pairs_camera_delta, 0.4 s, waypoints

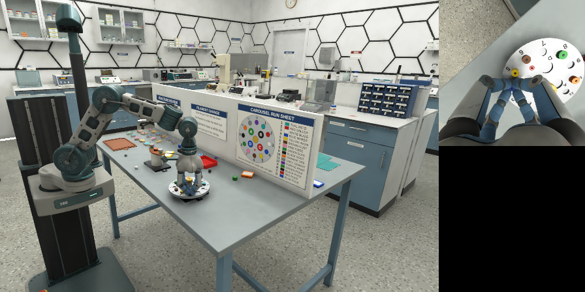R -118 176 1027, -1 94 33, 68 -23 70, 10, tips 0 -14 157, 15 0 157, 0 15 157, -15 0 157. Base. Camera 1407, 2 -94 -33

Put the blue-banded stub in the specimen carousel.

position x=+0 y=-3 z=+1 rotation rx=+0.0 ry=+0.0 rz=-0.1 grip=-10 thumb thumb_x=+0 thumb_y=+6 thumb_z=-3 index index_x=-7 index_y=-2 index_z=-3 middle middle_x=+0 middle_y=-9 middle_z=-4 ring ring_x=+6 ring_y=-2 ring_z=-2 | base forward=+0 left=+0 turn_left=+0.0
